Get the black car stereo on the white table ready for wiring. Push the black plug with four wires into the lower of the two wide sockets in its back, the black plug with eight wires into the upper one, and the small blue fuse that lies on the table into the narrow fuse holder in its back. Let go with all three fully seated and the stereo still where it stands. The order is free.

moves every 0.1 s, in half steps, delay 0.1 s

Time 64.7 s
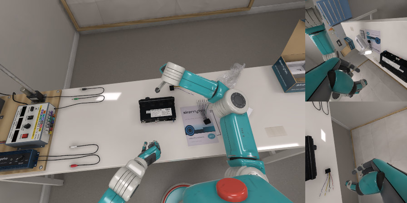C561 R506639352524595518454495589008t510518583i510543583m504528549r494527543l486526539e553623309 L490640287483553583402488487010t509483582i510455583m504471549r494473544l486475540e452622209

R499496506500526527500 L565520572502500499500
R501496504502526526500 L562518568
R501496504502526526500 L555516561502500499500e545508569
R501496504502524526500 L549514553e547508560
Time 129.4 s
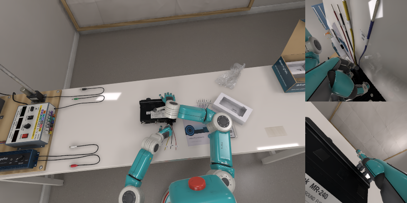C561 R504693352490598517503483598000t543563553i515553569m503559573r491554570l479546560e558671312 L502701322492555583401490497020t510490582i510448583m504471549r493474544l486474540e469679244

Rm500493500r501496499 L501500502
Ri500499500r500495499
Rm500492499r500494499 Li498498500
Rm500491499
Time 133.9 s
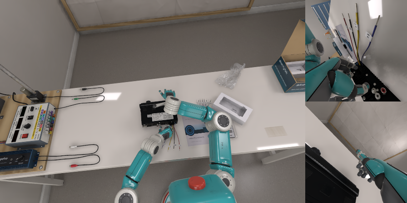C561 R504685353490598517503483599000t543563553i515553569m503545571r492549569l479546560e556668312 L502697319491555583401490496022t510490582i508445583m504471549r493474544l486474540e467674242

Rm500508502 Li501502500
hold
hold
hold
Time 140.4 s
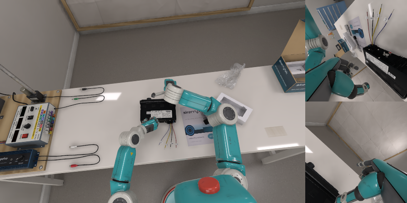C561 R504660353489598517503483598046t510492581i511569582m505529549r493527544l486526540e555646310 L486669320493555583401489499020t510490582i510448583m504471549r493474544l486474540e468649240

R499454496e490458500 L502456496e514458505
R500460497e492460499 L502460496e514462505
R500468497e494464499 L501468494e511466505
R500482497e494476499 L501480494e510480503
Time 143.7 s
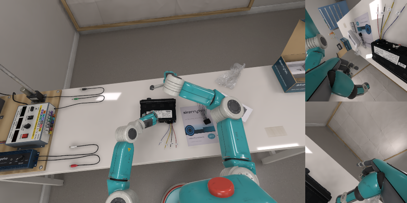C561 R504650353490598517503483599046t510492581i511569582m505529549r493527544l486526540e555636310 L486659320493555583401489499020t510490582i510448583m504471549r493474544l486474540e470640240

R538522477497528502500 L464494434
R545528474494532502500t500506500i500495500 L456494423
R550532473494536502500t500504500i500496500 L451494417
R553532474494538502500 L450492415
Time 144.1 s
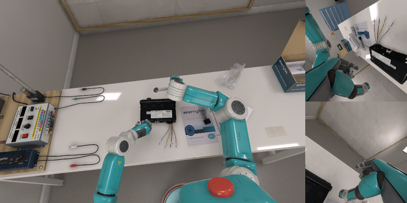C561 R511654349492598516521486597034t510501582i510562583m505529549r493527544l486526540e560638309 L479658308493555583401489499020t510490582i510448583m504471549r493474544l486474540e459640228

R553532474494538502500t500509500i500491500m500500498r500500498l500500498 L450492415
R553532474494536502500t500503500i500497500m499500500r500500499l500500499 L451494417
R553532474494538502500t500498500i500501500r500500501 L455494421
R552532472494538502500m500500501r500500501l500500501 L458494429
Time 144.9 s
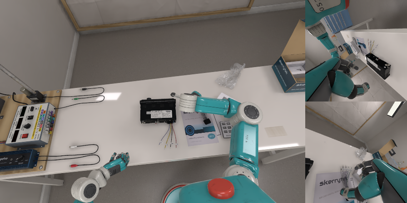C561 R533669339496599511569495572030t510504582i510558583m504529549r493526544l486526539e572641306 L459656278493555583401489499020t510490582i510448583m504471549r493474544l486474540e450642200

R553532474494538502500 L489498478
R553532474494538502500
R551536475494536502500
R548542475494532502500
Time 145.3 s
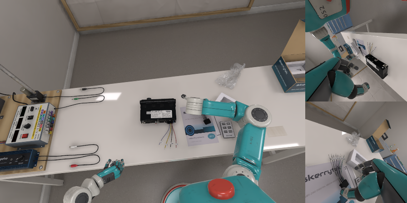C561 R545677333497600507588499548030t510503582i510558583m504529549r493526544l486526539e580641303 L456655274493555583401489499020t510490582i510448583m504471549r493474544l486474540e450642196

R540552480496524501500 L502498496
R528560487498514501500
R517560493
R511552495
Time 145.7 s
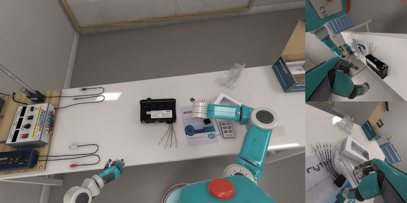C561 R552687330497600505594501534030t510503582i510558583m504529549r493526544l486526539e583642301 L456655274493555583401489499020t510490582i510448583m504471549r493474544l486474540e450642196

R508540494
R506528495500500500500
R503516498
R500504497
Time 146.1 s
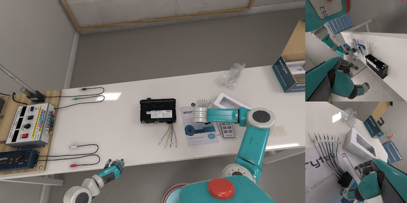C561 R554696329497600505594501534030t510503582i510558583m504529549r493526544l486526539e583643301 L456655274493555583401489499020t510490582i510448583m504471549r493474544l486474540e450642196

hold
hold
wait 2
R502498499 L502500499
R500498500
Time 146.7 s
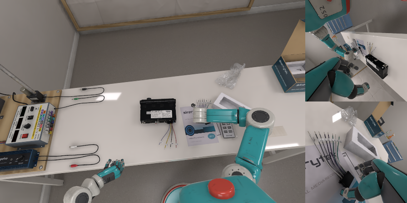C561 R554697329497600505594501534030t510503582i510558583m504529549r493526544l486526539e583643301 L456655274493555583401489499020t510490582i510448583m504471549r493474544l486474540e450642196

hold
hold
hold
R502510496500500497500
R502522496
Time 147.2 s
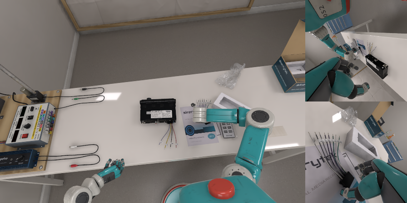C561 R554697330497600505594501534030t510503582i510558583m504529549r493526544l486526539e582643301 L456655274493555583401489499020t510490582i510448583m504471549r493474544l486474540e450642196

R499522496
R500516497
R500508497
hold
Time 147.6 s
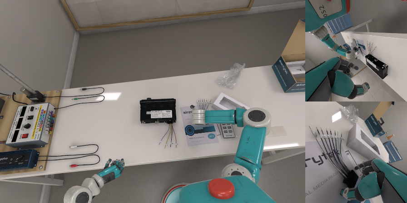C561 R554701330498600505594500534030t510503582i510558583m504529549r493526544l486526539e581645302 L456655274493555583401489499020t510490582i510448583m504471549r493474544l486474540e450642196

hold
R502500496t500505500i500497500
R502500493
Rt500505500i500497500
Rt500504500i500496500
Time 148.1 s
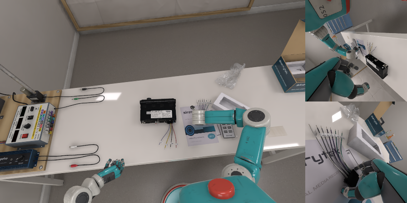C561 R554702329498600505594500534025t510507582i510556583m504529549r493526544l486526539e581645302 L456655274493555583401489499020t510490582i510448583m504471549r493474544l486474540e450642196

Rt500504500
Rt500504500i500496500
Rt500504500i500495500
Rt500504500i500494500
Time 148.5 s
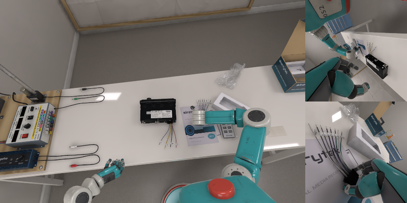C561 R554702329498600505594500534019t510511582i510552583m504529549r493526544l486526539e581645302 L456655274493555583401489499020t510490582i510448583m504471549r493474544l486474540e450642196

Rt500502500
Rt500505499i501494499
Rt501510498i502490498m500500498r500500498l501500498
hold
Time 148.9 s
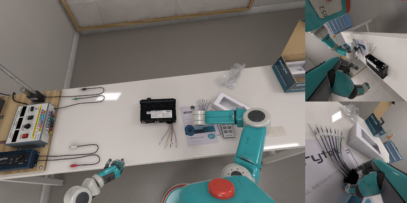C561 R554702329498600505594500534016t510512582i510549583m504529549r493526544l486526539e581645302 L456655274493555583401489499020t510490582i510448583m504471549r493474544l486474540e450642196

R500482503507500502500t501511498i501490498m500500498r500500498
R500460510516500505500m500500498r500500498l500500498
R500444517523498508500m500500498
R498438521527494513500m500500498r500500498
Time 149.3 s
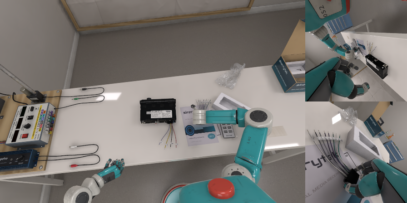C561 R554698331496599510594500534015t510514582i510548583m504529546r493526541l486526537e582644301 L456655274493555583401489499020t510490582i510448583m504471549r493474544l486474540e450642196

R496440525528488514500
R496448528531484515500
R496456528529482516500m500500498r500501499l500501499
R495458526529480516500
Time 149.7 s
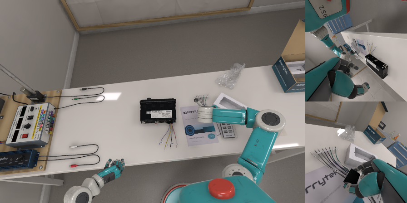C561 R553686337485594529591501541015t510514582i510548583m504529544r494526539l486526536e588640298 L456655274493555583401489499020t510490582i510448583m504471549r493474544l486474540e450642196

R496462525526482515500
R497464522524484512500
R497468520521484512500
R496474518520486510500
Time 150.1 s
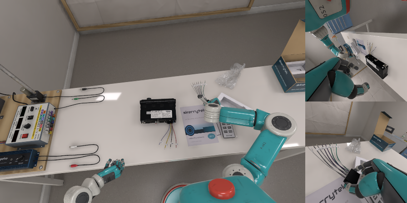C561 R552678343471585544585502553015t510514582i510548583m504529543r494527539l486527535e592637293 L457655274493555583401489499020t510490582i510448583m504471549r493474544l486474540e450642196

R498478514516490508500
R498482511513492508500
R499488506508494504500
R500494500
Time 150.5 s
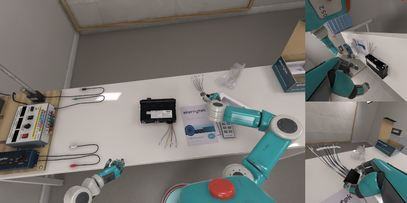C561 R551673347462577551580500560015t510514582i510548583m504529543r494527539l486527535e594636291 L456655274493555583401489499020t510490582i510448583m504471549r493474544l486474540e450642196

hold
hold
hold
hold
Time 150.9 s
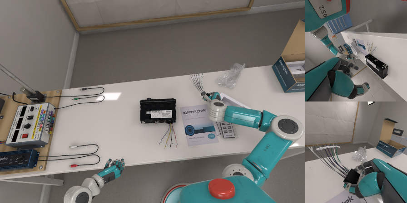C561 R551673348461577551579500561015t510514582i510548583m504529543r494527539l486527535e594636291 L456655274493555583401489499020t510490582i510448583m504471549r493474544l486474540e450642196

hold
hold
R499498506508496507500t501509498m500501500r500501499
R497498517512490513500t501507499i501492499r500501500
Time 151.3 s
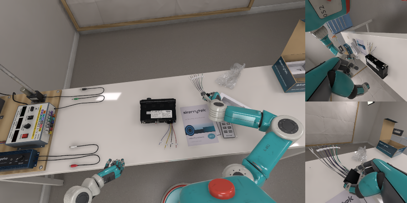C561 R551673347461577551579500561015t510514582i510548583m504529543r494527539l486527535e594636291 L456655274493555583401489499020t510490582i510448583m504471549r493474544l486474540e450642196

R497496527516486518500t500505499i500494499m500500501
R498496534521484522500t500504499m500500502r500499501l500500501
R496496538523482525500i500495499r500499502
R497496537522482523500t501504499i501496499m500500502l500500502e504528499
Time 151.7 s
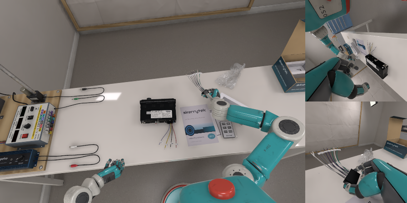C561 R550672353447565555573502568016t510513582i510548583m504529544r494528539l486527535e595636290 L457655274493555583401489499020t510490582i510448583m504471549r493474544l486474540e450642196

R502496526517486517500m500500502r500500502e507552492 Le501502504
R501496514513490511500t500503500e504564492 Le501500504
R497496510509492508500m500500501e498558494
R494498509506494508500i500497500m500500501l501499501e494556495
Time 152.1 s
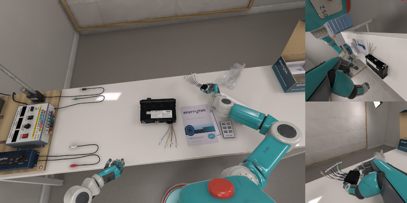C561 R549672360434550556566501575016t511513582i510548583m504529546r494527541l486527537e596645288 L457655274493555583401489499020t510490582i510448583m504471549r493474544l486474540e450642196

R495498511506494508500e488544501
R495498511509494508500r500500501e490534500
R498496514508492507500e489518505
R497494520505488504500
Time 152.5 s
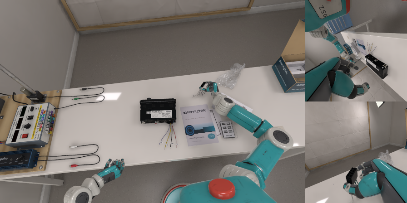C561 R548672363429543555562501579016t510513582i510548583m504529547r494527542l486526538e595655287 L456656274493555583401489499020t510490582i510448583m504471549r493474544l486474540e450642196

R497494520498490494500m500500501
R499494508487496479500
R498492501482500471500
R498494497479500468500
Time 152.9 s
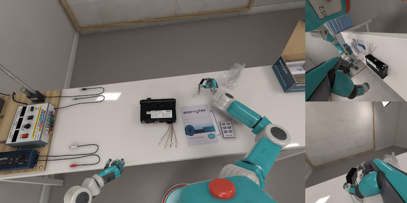C561 R548671366429551549557500582016t510513582i510548583m504529548r494527542l486526538e593650291 L456656274493555583401489499020t510490582i510448583m504471549r493474544l486474540e450642196

R498494497478500467500
R496494498478500467500
R496494498479500468500
R497494500479500468500
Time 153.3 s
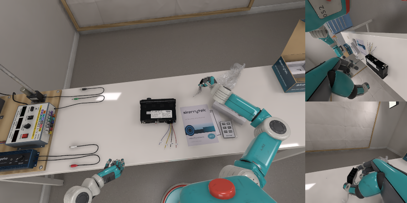C561 R547671366442571540557500582016t510512582i510549583m504529548r494527542l486526538e591646295 L456655274493555583401489499020t510490582i510448583m504471549r493474544l486474540e450642196

R497494500479500468500
R497496500479500468500
R498496497480500470500
R498494497483500473500
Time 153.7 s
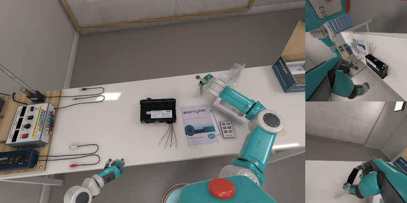C561 R547671367461588528557500582017t510512582i510549583m504529548r494527542l486526538e585641300 L456655274493555583401489499020t510490582i510448583m504471549r493474544l486474540e450642196

R499496498483500477500
R499496498486500481500
R499496498491500484500
R499498496493500488500
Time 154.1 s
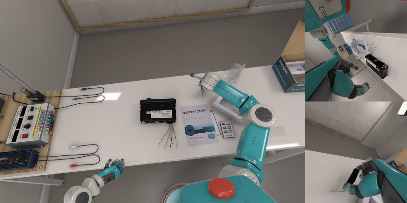C561 R547671367477596516557500582017t510512582i510549583m504529548r494527542l486526538e579638303 L456655274493555583401489499020t510490582i510448583m504471549r493474544l486474540e450642196

R499498496496500491500
hold
hold
R502498496
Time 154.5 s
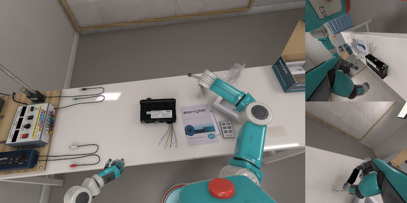C561 R547670367483598512557499582017t510512582i510549583m504529548r494527542l486526538e577637304 L456655274493555583401489499020t510490582i510448583m504471549r493474544l486474540e450642196

hold
hold
R502498496
hold
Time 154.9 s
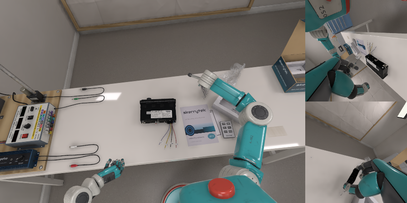C561 R547670367483598512557499582017t510512582i510549583m504529548r494527542l486526538e577637304 L456655274493555583401489499020t510490582i510448583m504471549r493474544l486474540e450642196

hold
hold
hold
R486516505501500502500
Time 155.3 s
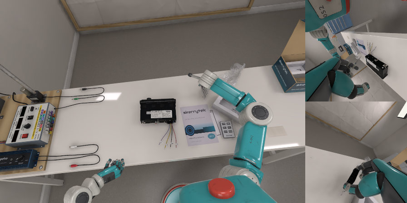C561 R547671367483598513557499582017t510512582i510549583m504529548r494527542l486526538e577637304 L456655274493555583401489499020t510490582i510448583m504471549r493474544l486474540e450642196

R473532515504500505500
R464544522505500506500
R461548521505500511500
R463550520508500514500
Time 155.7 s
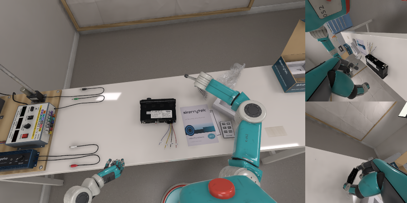C561 R542677370480597514557499582017t510512582i510549583m504529548r494527542l486526538e572637307 L456655274493555583401489499020t510490582i510448583m504471549r493474544l486474540e450642196

R467552519513500518500
R472556516517500523500
R477558512520500527500
R484554509521500529500
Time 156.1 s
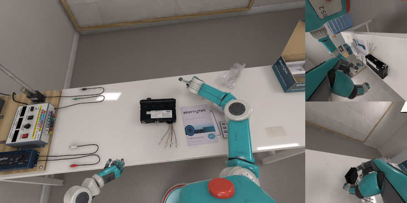C561 R535688375468592522557500582017t510512582i510549583m504529548r494527542l486526538e564641309 L456655274493555583401489499020t510490582i510448583m504471549r493474544l486474540e450642196

R491550504518500529500
R494540499516500525500
R496528495513500521500
R499518496511500515500
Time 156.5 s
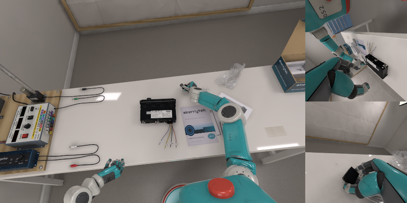C561 R531699378451580534557500582016t510512582i510549583m504529548r494527542l486526538e563648309 L456655274493555583401489499020t510490582i510448583m504471549r493474544l486474540e450642196

R501512494508500511500
R501506494
hold
hold
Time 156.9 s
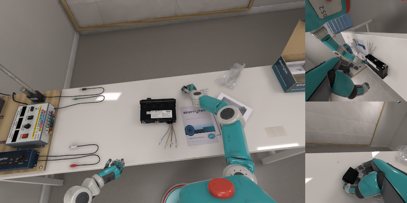C561 R531702378445574538557500582017t510512582i510549583m504529548r494527542l486526538e563651308 L456655274493555583401489499020t510490582i510448583m504471549r493474544l486474540e450642196

hold
hold
hold
R501496494
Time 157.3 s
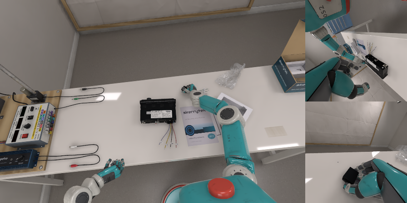C561 R531702378445574538557500582017t510512582i510549583m504529548r494527542l486526538e563651308 L456655274493555583401489499020t510490582i510448583m504471549r493474544l486474540e450642196

hold
hold
hold
R499498496495500494500t500502500i500498500
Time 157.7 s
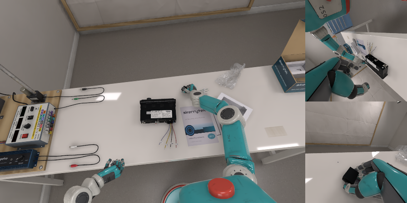C561 R531702378445574538557500582017t510512582i510549583m504529548r494527542l486526538e563650308 L456655274493555583401489499020t510490582i510448583m504471549r493474544l486474540e450642196

R499498496492500489500t500501500i500499500
R499498496494500492500t500498500i500502500
R499496496499500496500t500496500i500504500
R501494494498500494500t500489499i500511499
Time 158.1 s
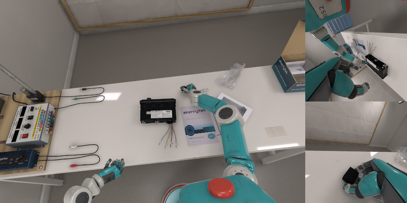C561 R531702378449578535557500582018t510512582i510550583m504529548r494527542l486526538e561650309 L456655274493555583401489499020t510490582i510448583m504471549r493474544l486474540e450642196

R502494493494500492500t500492500i500509500m500500501r500500501l500500501
R502496493495500494500t500496500i500505500
hold
hold
